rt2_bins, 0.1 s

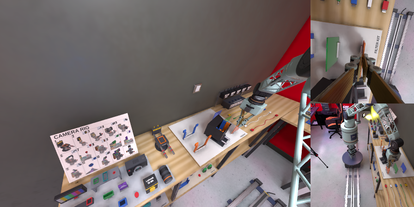R 969 -48 121, 0 0 -100, -52 -85 0, 2. Base. Camera 56 255 815, 69 41 -60, 51 -86 0

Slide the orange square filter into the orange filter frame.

0 128 128 145 128 128 128 255 128 128 128
